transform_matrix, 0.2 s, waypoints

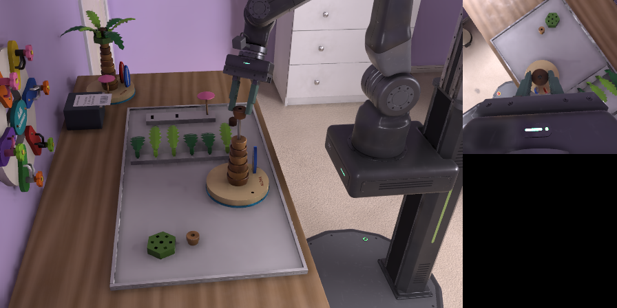R 465 62 251, 25 43 -87, 87 -50 0, 33. Base. Camera 625 1091 838, -11 -81 -57, -99 12 2
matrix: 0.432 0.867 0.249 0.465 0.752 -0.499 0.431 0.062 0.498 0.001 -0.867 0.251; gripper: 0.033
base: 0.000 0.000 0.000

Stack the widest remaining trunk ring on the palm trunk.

matrix: 0.432 0.867 0.249 0.465 0.752 -0.499 0.431 0.062 0.498 0.001 -0.867 0.246; gripper: 0.001
